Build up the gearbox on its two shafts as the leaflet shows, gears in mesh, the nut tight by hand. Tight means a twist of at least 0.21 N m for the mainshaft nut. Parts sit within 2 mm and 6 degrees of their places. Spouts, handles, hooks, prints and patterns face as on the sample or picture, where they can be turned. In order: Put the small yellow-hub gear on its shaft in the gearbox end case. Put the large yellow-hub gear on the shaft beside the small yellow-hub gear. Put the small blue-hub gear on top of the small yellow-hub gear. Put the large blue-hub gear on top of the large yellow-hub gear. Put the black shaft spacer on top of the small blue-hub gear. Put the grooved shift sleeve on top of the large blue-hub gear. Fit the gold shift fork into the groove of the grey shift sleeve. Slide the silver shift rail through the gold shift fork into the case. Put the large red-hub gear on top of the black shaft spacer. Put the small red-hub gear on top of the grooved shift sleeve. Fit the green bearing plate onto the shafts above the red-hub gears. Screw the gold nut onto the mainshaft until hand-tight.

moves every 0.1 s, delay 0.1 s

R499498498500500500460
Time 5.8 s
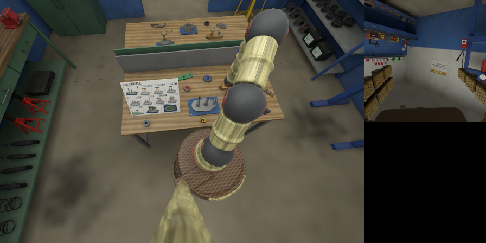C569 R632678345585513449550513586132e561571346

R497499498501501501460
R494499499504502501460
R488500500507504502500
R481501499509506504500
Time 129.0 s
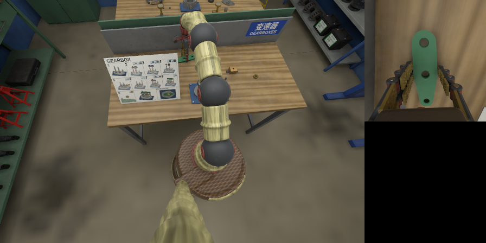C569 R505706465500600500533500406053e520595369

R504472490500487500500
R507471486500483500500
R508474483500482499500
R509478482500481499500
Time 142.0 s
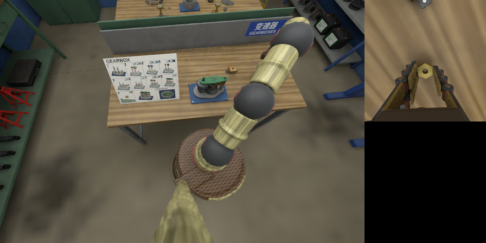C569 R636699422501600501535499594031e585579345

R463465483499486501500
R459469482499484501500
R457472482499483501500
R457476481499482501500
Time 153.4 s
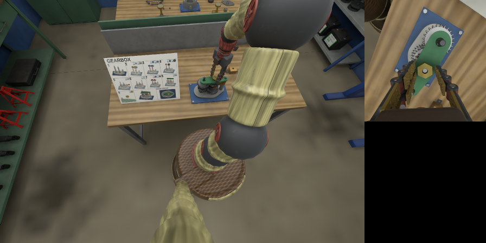C569 R551669389499600500439499580043e540537306

hold
R500499498500500500460
R500499498500500500460
R499499499500500500460
R499498499
R500498499500500500461
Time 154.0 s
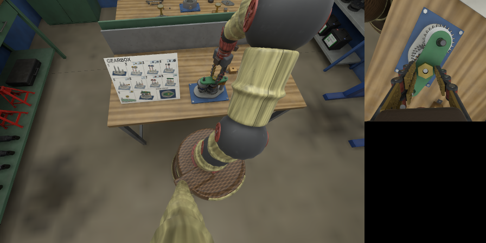C569 R550669389499600500440499580039e540537306

Re500497503
hold
hold
hold
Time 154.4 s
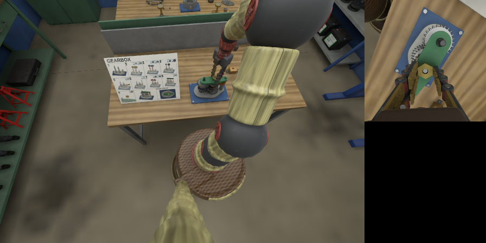C569 R551669389499600500440499580031e540536306

hold
R500498499500523500500
R500498499500546500500
R500498499500554500500
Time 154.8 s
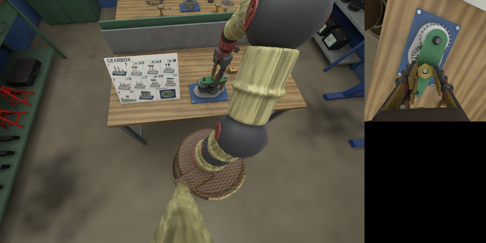C569 R551669389499600500460499592031e540536306

R500498499500554500500
R500498499500554500500
R500498499500555500500
R500498499500555500500
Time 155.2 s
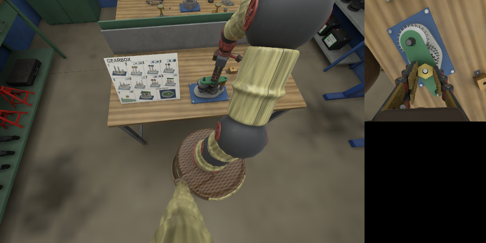C569 R551670389499600501539500592031e540536306

R500498499500554501500
R500498499500554501500
R500498499499555501500
R500498499499555501500
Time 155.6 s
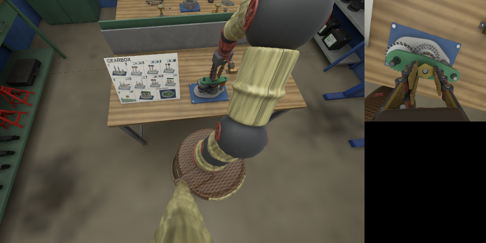C569 R551670389500600501594500534031e540536306

R500498499500554501500
R500498499500554501500
R500498499500555501500
R500498499500555501500
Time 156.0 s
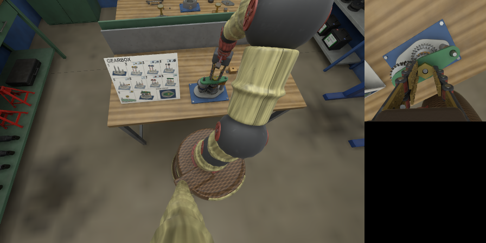C569 R551670389500600500589500454031e540536306

R500498499500554501500
R500498499500554501500
R500498499500555501500
R500498499500555500500
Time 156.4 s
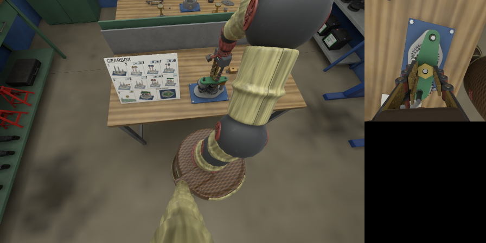C569 R551670389499600500527500404031e540537306

R500498499500554500500
R500498499500554500500
R500498499500555500500
R500498499500555500500
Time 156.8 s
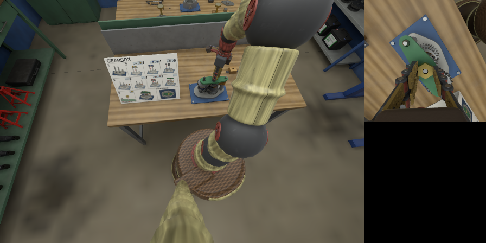C569 R551670389500600500448500415031e540537306

R500498499500554501500
R500498499500554501500
R500498499500551501500
R500498499500532500500
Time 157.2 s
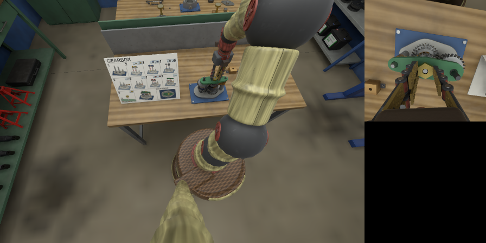C569 R551670389500600501402500479031e540537306

hold
R500498499500502501500
hold
hold
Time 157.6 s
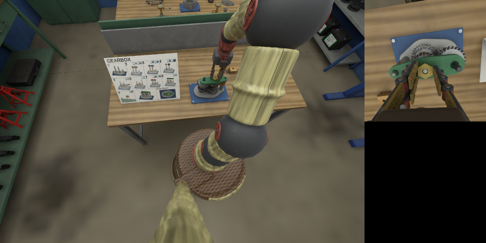C569 R551670389500600500400500499031e540537306

R500498499500499500512
hold
R500498499500500501500
hold
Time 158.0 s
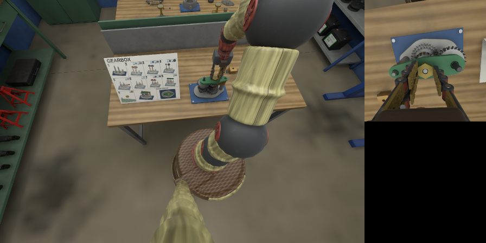C569 R551670389500600500400500498034e540537306

hold
hold
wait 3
R500498498500478500500
R500498498500455500500
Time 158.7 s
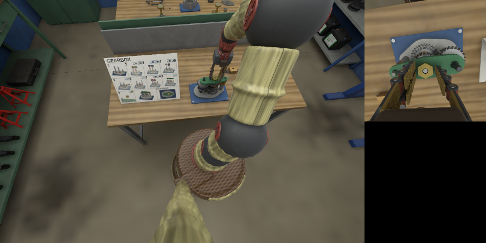C569 R551670389499600500400499498043e540537306

R499498499501447500500
R499499499501447500500
R500499498501447499500
R500498498500446499500
